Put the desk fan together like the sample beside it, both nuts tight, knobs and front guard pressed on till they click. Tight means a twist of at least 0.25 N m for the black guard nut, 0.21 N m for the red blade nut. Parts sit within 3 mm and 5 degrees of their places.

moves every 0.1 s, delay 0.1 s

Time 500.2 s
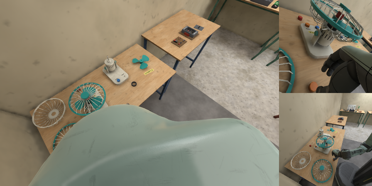C563 R412708276498600501517499599040t520526649i530586650m508586650r487548580e497664245

R501514501
R501504500500500500500
hold
hold
R495507499
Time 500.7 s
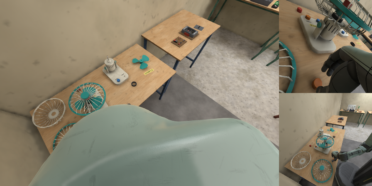C563 R412715277500600500520500598040t520526649i530586650m508586650r487548580e496664245

R492515498
R493517499
R496516500
R498513500
R500509500
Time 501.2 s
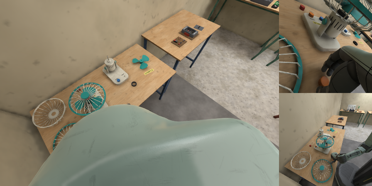C563 R409722276500600500520500598040t520526649i530586650m508586650r487548580e493664245

R500504500
hold
R500500500
hold
Rt500502500m500498500
Rt500506500i500496500m500495500
Rt500509500i500493500m500491500
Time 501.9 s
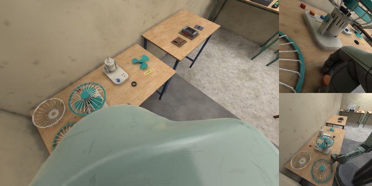C563 R409725276500600500520500598039t520527649i530586650m508585650r487548580e493664245

Rt500511500i500490500m500490500
Rt500510500i500489500
Rt500500499i500499500m500499499
Rt500506497i500501499m500496497r500500498
Rt501513495i499499498m500492496r500500496
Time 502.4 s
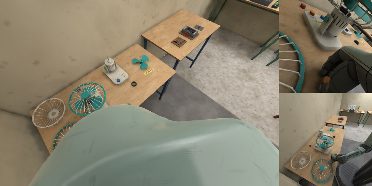C563 R409725276500600500520500598023t520535649i530576650m508578650r487548580e493664245

Rt501519494i499495498m500490496
Rt501517495r500500496
Rt500515496i500497500m500488496r500500497
Ri500498500m499487495r500500497
Rt499513496m499486495r500501497
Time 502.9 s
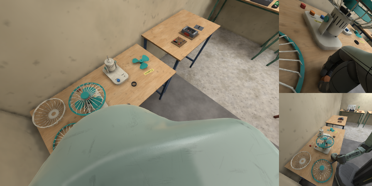C563 R409725276500600500520500598016t522540647i530571648m508579650r487548574e493664245

Rt499510497m499489496r500500498
Rt500503499m500496499r500500501
Rt500499500i500501500m501500500
Ri500502500m501501500
hold
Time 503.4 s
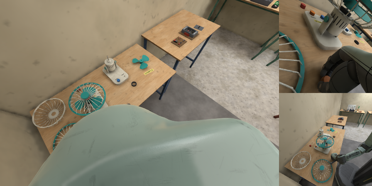C563 R409725276500600500520500598018t522538648i530571648m508580651r487549573e493664245

Rt500499500i500502501m500501500
Rt500497500i500504501m500503500
Rt499491500i500509501m500507499r500500502
Rt498490501i501510501r500500504
Ri501508501m500503500r500500505
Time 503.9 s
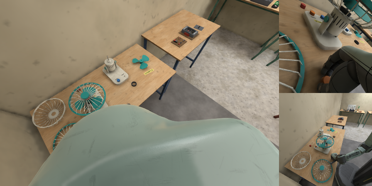C563 R409725276500600500520500598031t521532648i530579649m509586650r487549574e493664245

Ri501505501
Rm500499500r500500502
Ri500502500r500500501
Rr500500501
hold
R503500500
R505500500
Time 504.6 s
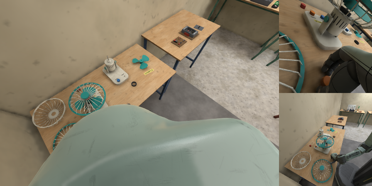C563 R409725276500600500520500598041t520527649i531586650m509587650r487549579e493664245

R506500501
R505499501
hold
R501500500
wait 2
Rt499503500i500497500m500496500
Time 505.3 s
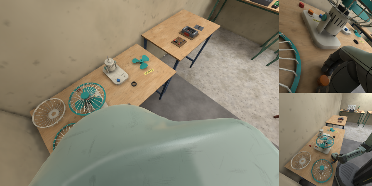C563 R411725276500600500520500598041t520527649i531586650m509587650r487549580e496664245

R500501500t499507500i500494500m500493500
Rt500510500i500491500m500490500
R500500500t500511500i500490500m500489500
Rt500509500i500490500m500494500
Rt500498499i500495500m500500499
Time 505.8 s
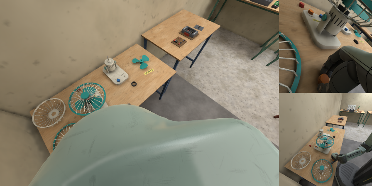C563 R411725276500600500520500598023t519534649i531576650m509577651r487549580e496664245

Rt501508497i499498499m499495497r500500499
Rt502516495i499496498m499491496r500500496
Rt502518495
Rt501515496i499495498r500500496
Rr500500497
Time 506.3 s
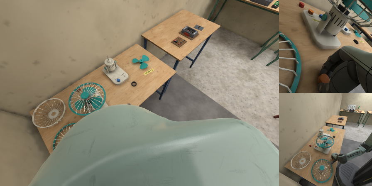C563 R412725276500600500520500598021t520535648i531575650m508577650r487549576e496664245

Ri499494498r500500497
Rr500500497
Rr500501497
hold
R500498500r500501497
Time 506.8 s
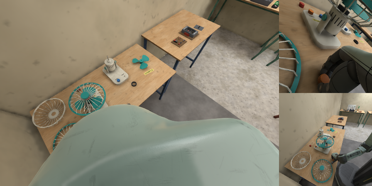C563 R412725276500600500520500598021t520535648i531575650m508577650r487549571e496664245

R500488500500499500500
R500475499500498501500
R498461498501497503500r500502498
R496452497503495505500t501515496
R494448495505494508500t501517495i499493498m500490497
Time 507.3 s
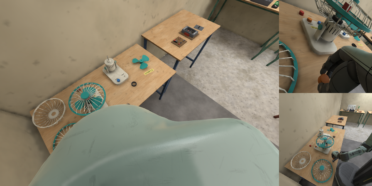C563 R411711276497600501516499599021t520535648i531575650m508577650r487551568e497664245

R493448495506493510500t501519495i499492498
R492448498506492510500t501520494i499491497m500489496
R491448502505491508500
R490449508504491505500
R490450514504491502500
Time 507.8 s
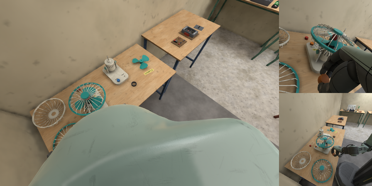C563 R406682276480597510502491600021t519536648i531575649m509577650r487552567e500664246

R490454523504492500500
R492459532503493500500
R494466540504495501500
R497473545505497501500
R500479548504498500500
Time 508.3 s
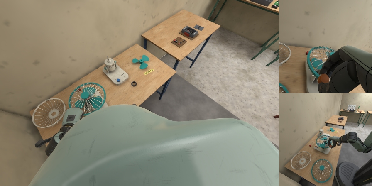C563 R402660293477597513489484598021t519536648i531575649m509577650r487552567e490664246

R502485550504498500500
R504490552505497500500
R507492553505497499500
R510496552505497498500
R512499552505496498500
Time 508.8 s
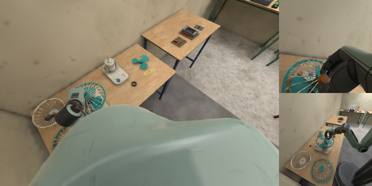C563 R405653321478596518483478596021t519536648i531575649m509577650r487552567e482664251

R514502551505496498500
R516503550505497498500
R518506550505496498500
R519509549504496498500
R521511547504496497500
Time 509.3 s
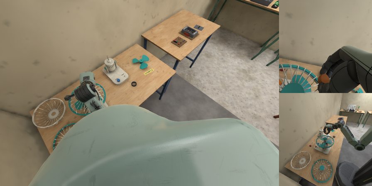C563 R414654349481595524474472592021t519536648i531575649m509577650r487552567e481663258

R523513546504496497500
R524516545504496497500
R525517544503496497500
R527519542503497497500
R528521541503497497500
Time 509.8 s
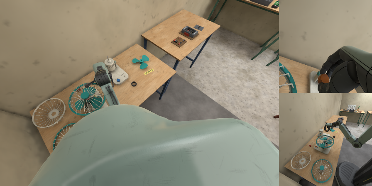C563 R428661375485595528464469588021t519536648i531575649m509577650r487552567e482662266

R528523539503497497500
R529526537503497496500
R529529536502497496500
R528531534500497496500
R527533533496497496500
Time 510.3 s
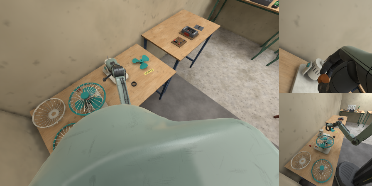C563 R445675396490595531456468584021t519536648i531575649m509577650r487552567e485660275

R526535531492498495500t503520494m499488495
R522535527489498495500
R518535523487497495500
R515535518488497496500
R511535514490498497500
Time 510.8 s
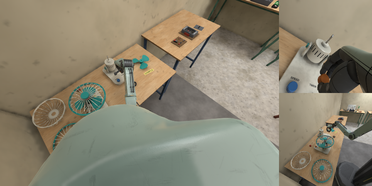C563 R457694410497599512449488585021t520536648i531575649m509576650r487552567e487653293

R509535511491498497500
R505531508494497498500
R502527504
R501516501500499500500
R500505499
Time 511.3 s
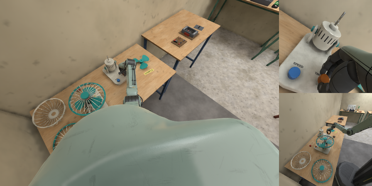C563 R461711414500600500445500584021t520536648i531575649m509576650r487552567e488644306

Rt501518495i498492498m499490496
R500500499t500514497i498494499m499492497
Ri498494498
R500502500
R500504500
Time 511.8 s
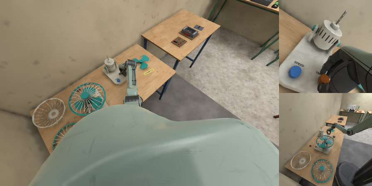C563 R461712414500600500445500584021t520535649i530575650m508576650r487552567e488644306

R500505500
R500505500
R500506500
R500506499
R500505500
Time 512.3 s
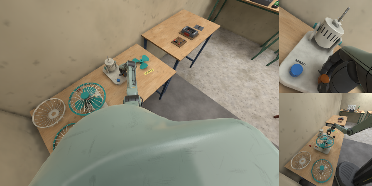C563 R461715414500600500445500584021t520535649i530575649m508576650r487552567e488644306

R500505500
R500505500
R500505500
R500504501
hold
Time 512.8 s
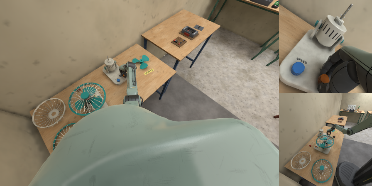C563 R461717414500600500445500584021t520535649i530575649m508576650r487552567e488644307

R500501500t500517495m500492497
Rt500519494i499493498m500491497
Rt501521493i499492497m500490496
Rt500511497i499496499m500495498
Rt500499500i499500500m499500500
Ri500501500m500501500
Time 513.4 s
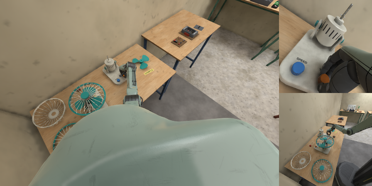C563 R461717414500600500445500584022t520535649i530575649m508576650r487552567e488644307

Rt500499500
Ri500501500m500501500
Rt500499500i500501500m500501500
Rt500495500i500505500m500506500r500500501
Rt500491500i500511500m500509500r500498505
Rt500491500i500511501m500510500r500498506
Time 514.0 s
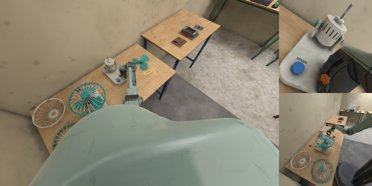C563 R461718414500600500445500584031t520530649i530579649m508581650r487552568e488644307

Rt500495500m500506500r500499506
Rr500499507
Rr500499506
R500495500r500499504
R500487500r500499502
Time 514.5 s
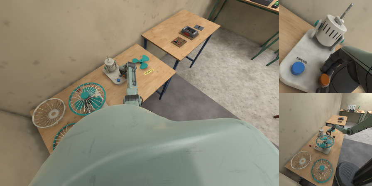C563 R461718414500600500445500584046t520523649i530589650m508589650r487549578e488644307

R499484504501500501500
R496486510504500503500
R494490515506500504500
R493497516506500504500
R495502513505500503500
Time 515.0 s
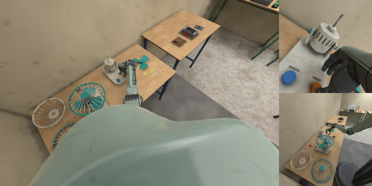C563 R459711419496600507445492583046t520523649i530589650m508589650r487548580e488643307

R497506505
R499507501
R500507500
R500511499t500501500
R500514499
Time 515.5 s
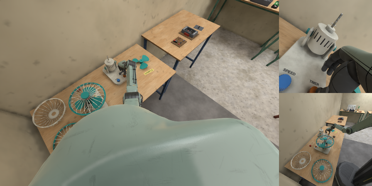C563 R458712423494599510446488583047t520523649i530589650m508589650r487548580e488641311

R499517499
R499520499t498502500
R499521498
Rt497504500
R499521497
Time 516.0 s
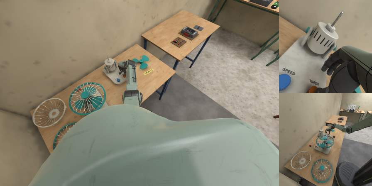C563 R458713424495600508446490583048t521522648i530589650m508589650r487548580e487639314

hold
R499516497
R499508498t496504501
R500497497
R502487496
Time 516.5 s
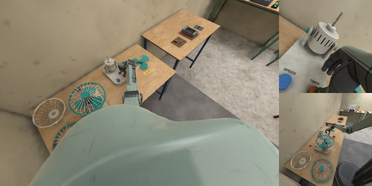C563 R458712422495600508446491583046t519524649i530589650m508589650r487548580e488640312

R504481493t500501500
R507484488t502498500
R507492489
R503498495
R500500500
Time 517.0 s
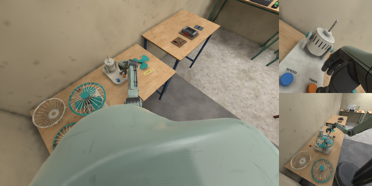C563 R461706418494599510446488583046t519524649i530589650m508589650r487548580e489646304

hold
hold
R500500499
R501500499 B501500500
R501501498 B502500500
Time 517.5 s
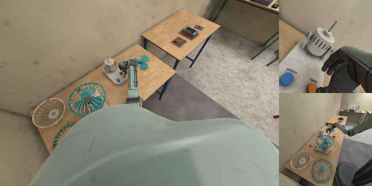C563 R461706417494599510445488583046t519524649i530589650m508589650r487548580e489646304

R501501497 B504500500
R502500496 B505500500
R502500495 B506500500
R502501493 B507500500
R503500493 B508500500
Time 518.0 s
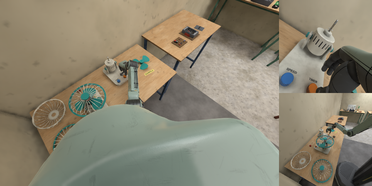C563 R462706415494599510445488583046t519524649i530589650m508589650r487548580e490648301

R504500492 B509500500
R504501491 B509500500
R505501491 B510500500
R505500490 B512500500
R505500488 B513500500
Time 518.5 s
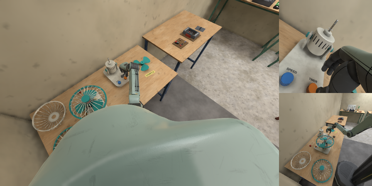C563 R464706410494599510446488583046t519524649i530589650m508589650r487548580e491651296

R505500488 B513500500
R505501488 B514500499
R505500487 B515500499
R506501486 B515500500
R506500486 B515500500
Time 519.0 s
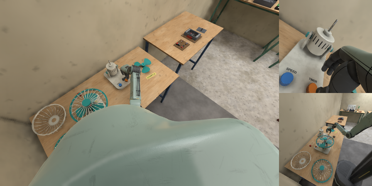C563 R467706403494599510445488583046t519524649i530589650m508589650r487548580e492654289

R506500486 B516500500
R507500486 B516500500
R507501485 B516500500
R506500485 B517500500
R506500485 B517500500
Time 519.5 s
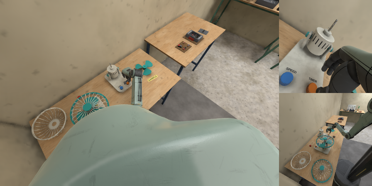C563 R470706395494599510446488583046t519524649i530589650m508589650r487548580e493658281

R507500485 B517500500
R507500485 B516500500
R507500485 B516500500
R506500485 B516500500
R506501486 B516500499
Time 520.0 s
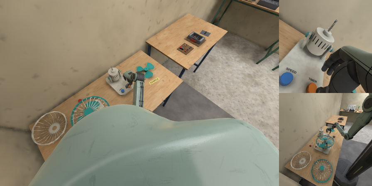C563 R474706386494599510446488583046t519524649i530589650m508589650r487548580e494661273

R506501487 B516500499
R506500487 B515500500
R506500487 B514500500
R505500487 B514500500
R505500488 B513500500
